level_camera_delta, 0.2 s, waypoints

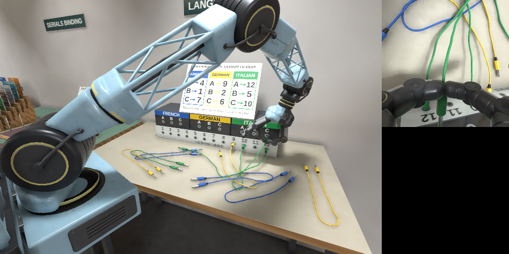R 328 380 779, -35 93 3, -86 -34 38, 0, tips 0 -13 158, 30 95 176, 0 7 161, -30 97 176. Base. Camera 501, -1 36 93, 100 2 0

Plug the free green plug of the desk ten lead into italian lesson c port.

R503503506500500499500t500515490i500499500m500477483r500500500 B500500500
